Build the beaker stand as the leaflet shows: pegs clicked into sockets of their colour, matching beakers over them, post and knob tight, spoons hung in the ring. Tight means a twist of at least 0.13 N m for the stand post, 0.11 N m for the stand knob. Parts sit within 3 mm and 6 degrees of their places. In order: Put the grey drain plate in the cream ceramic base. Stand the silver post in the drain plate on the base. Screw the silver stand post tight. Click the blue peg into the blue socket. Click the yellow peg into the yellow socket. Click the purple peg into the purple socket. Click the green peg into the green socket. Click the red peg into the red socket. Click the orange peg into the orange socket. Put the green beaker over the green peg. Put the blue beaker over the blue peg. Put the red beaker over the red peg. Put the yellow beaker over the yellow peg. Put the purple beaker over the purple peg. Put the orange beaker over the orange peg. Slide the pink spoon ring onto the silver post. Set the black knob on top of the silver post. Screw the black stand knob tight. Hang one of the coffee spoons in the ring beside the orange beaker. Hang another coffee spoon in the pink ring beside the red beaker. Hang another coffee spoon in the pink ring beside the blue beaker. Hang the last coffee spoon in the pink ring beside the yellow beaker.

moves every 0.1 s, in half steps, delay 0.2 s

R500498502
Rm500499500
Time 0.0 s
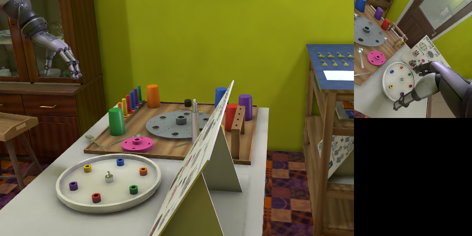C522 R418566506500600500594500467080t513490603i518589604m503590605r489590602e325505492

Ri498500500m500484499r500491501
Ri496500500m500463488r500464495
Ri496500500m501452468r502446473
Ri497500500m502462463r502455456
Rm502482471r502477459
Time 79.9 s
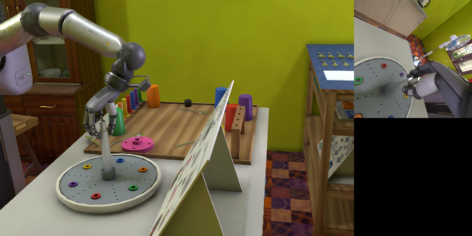C522 R447597475500600500412500452020t512521605i520554605m505555604r492536547e404532520

R498496504500378498500t501499500r500498505
R498496504500372500500r500499505
R498498504500372500500r500499504e436424505
R498498504500370500500r500500503
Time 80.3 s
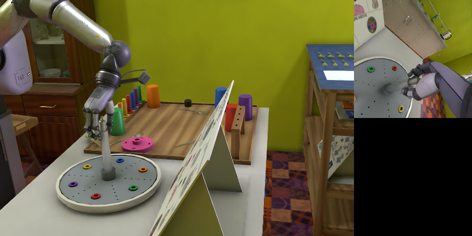C522 R447597475500600501454501411028t512518605i520559605m505559605r492534552e398520525

R498500504500370498500
R498500504500370498500m501500500e430456447
R498500504500372498500
R500498504500378498500
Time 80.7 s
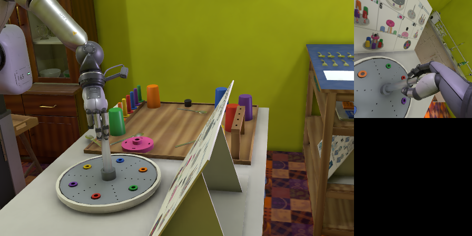C522 R447597475500600500528501404028t513519604i520559605m505559605r492534555e387508525

R500498504500384498500
R500500504500392500500
R500498502500394500500
R500498500500396498500
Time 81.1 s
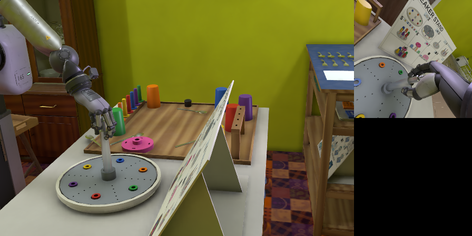C522 R447597476500600501584501445028t513519604i520559605m506559605r492534555e374505508

R498496498500418498500
R498496498500450498500
R498498500500478498500
hold
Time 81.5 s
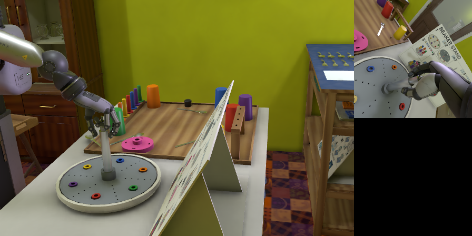C522 R447597475500600501600500496028t513519604i520559605m506559605r492534555e356523479

R498500502
hold
hold
Rt500501500i500499500m500499500
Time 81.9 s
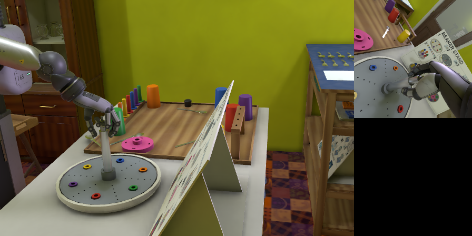C522 R447597475500600501600500502028t513519604i520559605m506559605r492534555e354528476

Rt500505500i500495500m500495500
R500498502500504500500
R500498502500508500500t500505500i500495500m500495500
R500500502500512500500t500504500i499500500m500494500
R500500502498524502500t500504500m500494500
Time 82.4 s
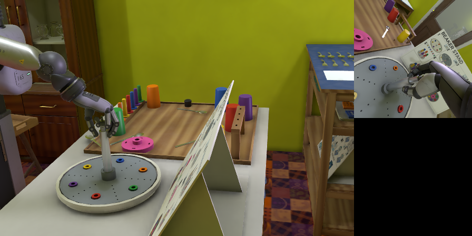C522 R447597475500600501600500500020t513523605i521556606m506555606r492534555e354528476

R498500502498538500500t499500500i499498500m500499500e527442545
R498498504500560500500t500505498i500495499m499497498
R498498504500580500500t501510497i500493499m499495497r500500498
R498496502500598500500t502513496i499493498m499493497
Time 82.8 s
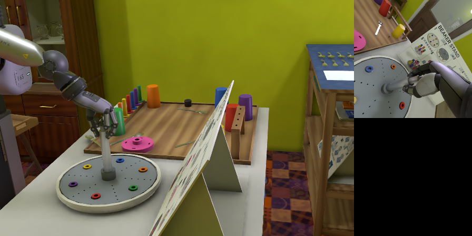C522 R448597475500600500599500485018t512524605i520556606m506553606r492534555e357522480

R500496502500610500500t503513496i499493498m500493497r500500497
R500496502498618498500
R500496502498622498500r500500498e586502628
R500496502498624498500i498493498m500495498r500500498
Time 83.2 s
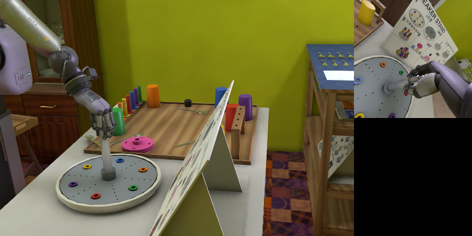C522 R447597475499600501576502435014t512526604i520554606m505552605r492534553e372506505

R500496502498624498500t503513496r500500498
R502496502500622500500
R502496502500622500500r500500498e562556517
R502496502500622500500
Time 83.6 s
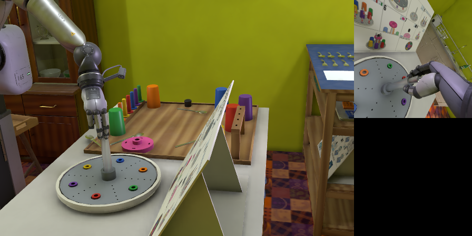C522 R447597475500600500515500401015t512524604i520553605m505550605r492534550e386508523

R500496502500622500500
R500498502500622500500t505514496m500497499r500501498
R500498500500622500500
R500496500502608500500t507515495
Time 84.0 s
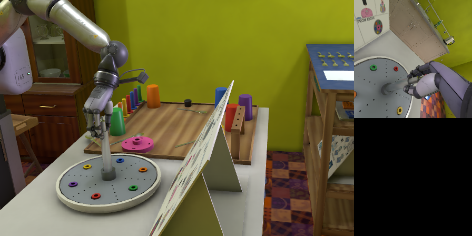C522 R447597475500600500447500415015t510524604i519553605m505551605r492534549e397518525

R498498500502572500500
Rt509514496m499495497r500501499
hold
R498496498
